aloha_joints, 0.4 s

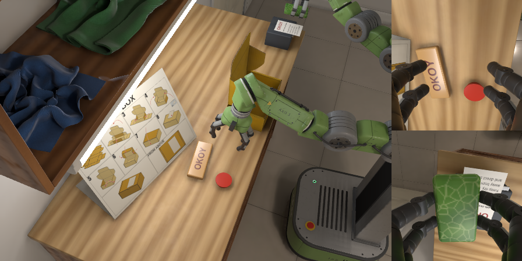R joints 38 -6 90 39 64 -156 -65, 442 -489 1008, 8 -11 -99, -4 99 -11, 49, tips 19 -32 146, 18 33 146, -18 33 146, -18 -33 146. L joints 4 3 77 40 58 -144 42, 585 231 979, 16 0 -99, -97 19 -16, 77, tips 18 47 146, 18 -46 146, -18 -46 147, -18 47 147. Torso joints 682. Base. Camera 505 954 1999, 15 -57 -81, -96 -27 0
[0.076, 0.056, 1.342, 0.697, 1.010, -2.510, 0.729, 0.61, 0.018, 0.047, 0.146, 0.018, -0.046, 0.146, -0.018, -0.046, 0.147, -0.018, 0.047, 0.147, 0.660, -0.099, 1.574, 0.679, 1.123, -2.717, -1.133, 0.39, 0.019, -0.032, 0.146, 0.018, 0.033, 0.146, -0.018, 0.033, 0.146, -0.018, -0.033, 0.146, 0.682, 0.000, 0.000, 0.000]

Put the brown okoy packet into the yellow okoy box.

[0.132, 0.687, 0.809, 0.376, 0.872, -2.343, 0.710, 0.61, 0.018, 0.046, 0.146, 0.018, -0.046, 0.146, -0.018, -0.046, 0.146, -0.018, 0.046, 0.147, 0.662, -0.100, 1.592, 0.666, 1.132, -2.726, -1.126, 0.27, 0.019, -0.005, 0.137, 0.018, -0.006, 0.131, -0.018, -0.007, 0.130, -0.018, 0.006, 0.131, 0.679, 0.000, 0.000, 0.000]
